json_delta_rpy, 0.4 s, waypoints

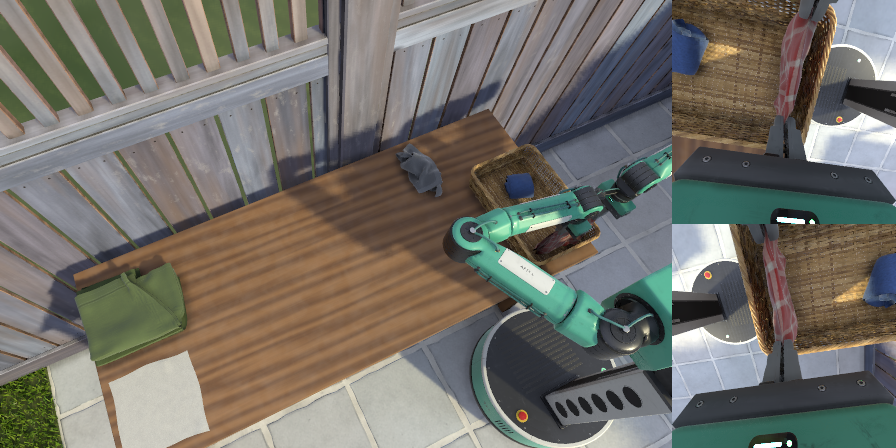R 386 -94 983, -1 14 -99, 100 0 -1, 2. L 390 39 983, 0 -14 -99, -100 -1 1, 3. Base. Camera 136 956 2326, 39 -19 -90, -43 -90 1

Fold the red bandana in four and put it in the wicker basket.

{"right": {"position": {"x": 5.3, "y": 1.2, "z": -8.5}, "rotation": {"roll": 0.0, "pitch": 0.5, "yaw": 0.0}, "grip": 0.03}, "left": {"position": {"x": 4.9, "y": 1.0, "z": -8.8}, "rotation": {"roll": 0.0, "pitch": 0.0, "yaw": -0.5}, "grip": 0.05}, "base": {"forward": 0.1, "left": 0.2, "turn_left": 0.0}}
